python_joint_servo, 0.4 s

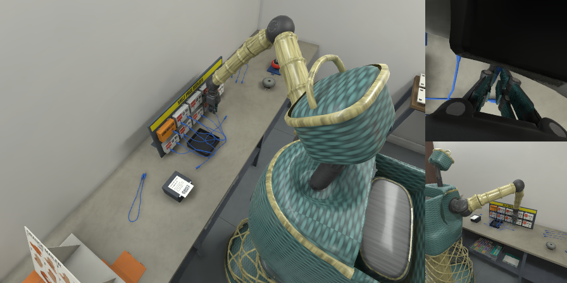R joints 127 47 8 96 -61 -37 20, 709 -544 857, 5 -1 -100, -4 -100 1, 11. Torso joints 710. Base. Camera 147 337 1912, 33 -49 -81, -86 -51 -4
arm.servo_j([2.216, 0.813, 0.139, 1.676, -1.064, -0.650, 0.344])
arm.gripper.move(0.011)
torso.move(0.710)
base.move(0.000, 0.000, 0.000)

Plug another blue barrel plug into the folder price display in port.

arm.servo_j([2.190, 0.804, 0.165, 1.637, -1.043, -0.661, 0.324])
arm.gripper.move(0.000)
base.move(0.000, 0.000, -0.001)
